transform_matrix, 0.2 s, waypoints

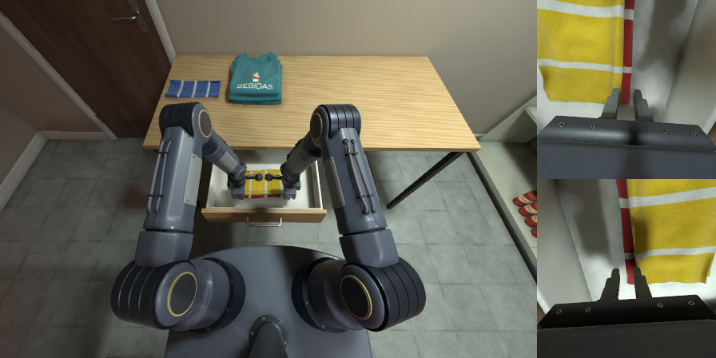R 465 -87 701, 1 0 -100, 100 -2 1, 22. L 467 122 701, 0 0 -100, -100 1 0, 22. Base. Head 0 60. Camera 41 0 1592, 49 0 -87, 0 -100 0
right matrix: 0.015 1.000 0.005 0.465 1.000 -0.015 -0.002 -0.087 -0.002 0.005 -1.000 0.701; gripper: 0.022
left matrix: -0.015 -1.000 0.005 0.467 -1.000 0.015 -0.003 0.122 0.003 -0.005 -1.000 0.701; gripper: 0.022
base: 0.000 0.000 0.000
head: -0.002 1.052

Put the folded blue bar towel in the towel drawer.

right matrix: 0.016 1.000 0.005 0.465 1.000 -0.016 -0.002 -0.087 -0.002 0.005 -1.000 0.744; gripper: 0.025
left matrix: -0.015 -1.000 0.009 0.467 -1.000 0.015 -0.003 0.122 0.002 -0.009 -1.000 0.744; gripper: 0.025
base: 0.000 0.001 0.000
head: 0.000 1.052
